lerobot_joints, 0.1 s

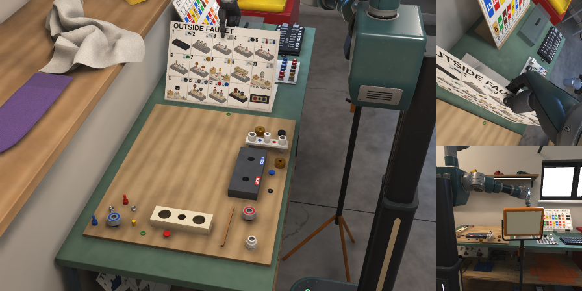R joints 68 61 -62 56 69 -91 84, 561 -521 244, 1 49 -87, -3 -87 -49, 0, tips 15 41 124, 24 54 124, 7 54 124, -11 43 55, -22 42 51. Torso joints 904. Base. Camera 180 1324 1152, 17 -78 -60, -98 -21 0
{"j1.pos": 68.1, "j2.pos": 61.2, "j3.pos": -61.8, "j4.pos": 55.8, "j5.pos": 68.7, "j6.pos": -90.7, "j7.pos": 83.7, "grip.pos": 0, "thumb_x.pos": 15.4, "thumb_y.pos": 41.2, "thumb_z.pos": 123.8, "index_x.pos": 24.3, "index_y.pos": 53.8, "index_z.pos": 124.5, "middle_x.pos": 6.8, "middle_y.pos": 54.3, "middle_z.pos": 124.1, "ring_x.pos": -10.5, "ring_y.pos": 43.1, "ring_z.pos": 55.4, "little_x.pos": -22.4, "little_y.pos": 41.8, "little_z.pos": 51.1, "t1.pos": 903.6, "forward.pos": 0.0, "left.pos": 0.0, "turn_left.pos": 0.0}

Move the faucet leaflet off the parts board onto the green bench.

{"j1.pos": 68.2, "j2.pos": 61.1, "j3.pos": -62.3, "j4.pos": 55.3, "j5.pos": 68.8, "j6.pos": -90.3, "j7.pos": 83.3, "grip.pos": 0, "thumb_x.pos": 16.9, "thumb_y.pos": 58.4, "thumb_z.pos": 116.8, "index_x.pos": 22.1, "index_y.pos": 45.6, "index_z.pos": 121.1, "middle_x.pos": 5.9, "middle_y.pos": 46.9, "middle_z.pos": 120.7, "ring_x.pos": -10.7, "ring_y.pos": 43.2, "ring_z.pos": 55.4, "little_x.pos": -21.9, "little_y.pos": 41.9, "little_z.pos": 50.9, "t1.pos": 903.6, "forward.pos": -0.1, "left.pos": 0.1, "turn_left.pos": 0.0}
